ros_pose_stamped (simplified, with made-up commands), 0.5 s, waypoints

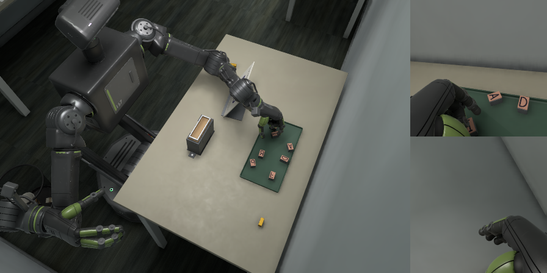R 390 -414 367, 52 82 -24, 85 -49 17, 96, tips 15 -12 123, 21 106 124, 4 106 125, -13 107 122, -28 104 102. L 622 143 67, 23 -29 -93, -78 -62 0, 29, tips 15 -16 125, 15 -77 125, 6 -44 74, -10 -40 66, -22 -40 60. Base. Camera 715 -511 1079, -26 45 -85, 89 46 -3
right_pose: {position: {x: 0.3903, y: -0.4139, z: 0.3671}, orientation: {x: -0.653, y: -0.439, z: -0.566, w: 0.247}}
right_gripper: {position: 0.0960}
right_thumb: {thumb_x: 0.0149, thumb_y: -0.0120, thumb_z: 0.1231}
right_index: {index_x: 0.0211, index_y: 0.1056, index_z: 0.1242}
right_middle: {middle_x: 0.0039, middle_y: 0.1063, middle_z: 0.1253}
right_ring: {ring_x: -0.0126, ring_y: 0.1067, ring_z: 0.1216}
right_little: {little_x: -0.0282, little_y: 0.1044, little_z: 0.1022}
left_pose: {position: {x: 0.6219, y: 0.1429, z: 0.0669}, orientation: {x: 0.885, y: -0.426, z: 0.169, w: 0.081}}
left_gripper: {position: 0.0293}
left_thumb: {thumb_x: 0.0147, thumb_y: -0.0163, thumb_z: 0.1248}
left_index: {index_x: 0.0149, index_y: -0.0773, index_z: 0.1253}
left_middle: {middle_x: 0.0060, middle_y: -0.0439, middle_z: 0.0743}
left_ring: {ring_x: -0.0101, ring_y: -0.0401, ring_z: 0.0665}
left_little: {little_x: -0.0215, little_y: -0.0395, little_z: 0.0597}
base: {forward: 0.0000, left: 0.0000, turn_left: 0.000}

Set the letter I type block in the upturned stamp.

right_pose: {position: {x: 0.3902, y: -0.4136, z: 0.3674}, orientation: {x: -0.652, y: -0.439, z: -0.566, w: 0.246}}
left_pose: {position: {x: 0.6233, y: 0.1734, z: 0.0606}, orientation: {x: 0.887, y: -0.423, z: 0.169, w: 0.081}}
left_gripper: {position: 0.0299}
left_thumb: {thumb_x: 0.0144, thumb_y: -0.0161, thumb_z: 0.1244}
left_index: {index_x: 0.0156, index_y: -0.0776, index_z: 0.1253}
left_middle: {middle_x: 0.0059, middle_y: -0.0439, middle_z: 0.0737}
left_ring: {ring_x: -0.0102, ring_y: -0.0394, ring_z: 0.0663}
left_little: {little_x: -0.0211, little_y: -0.0397, little_z: 0.0594}
base: {forward: 0.0000, left: 0.0001, turn_left: 0.000}
